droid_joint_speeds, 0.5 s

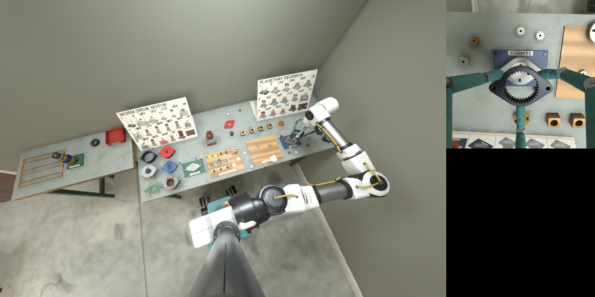R joints 87 105 -82 113 92 -90 -50, 340 -637 120, 0 0 -100, 53 85 0, 65, tips 0 -38 199, 33 20 199, -35 20 199. Torso joints 309. Base. Camera 86 -31 1008, 34 -11 -93, -33 -94 -1

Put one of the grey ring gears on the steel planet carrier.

[-0.06, 0.01, -0.09, 0.01, -0.05, 0.15, 0.02, 0.71, 0.000, 0.000, 0.000, -0.002, 0.002, 0.000, 0.000, 0.000, 0.000, 0.000, 0.000, 0.000, 0.000]
